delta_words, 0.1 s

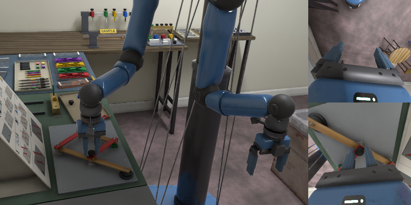R -171 737 1041, 0 100 0, -95 0 -32, 31. L 405 666 904, 0 100 0, 97 0 25, 94. Base. Camera 1604, 3 45 89, 100 -7 0

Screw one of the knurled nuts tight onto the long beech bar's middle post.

R right 1 ccw 25 close 1 L right 0 B500500500
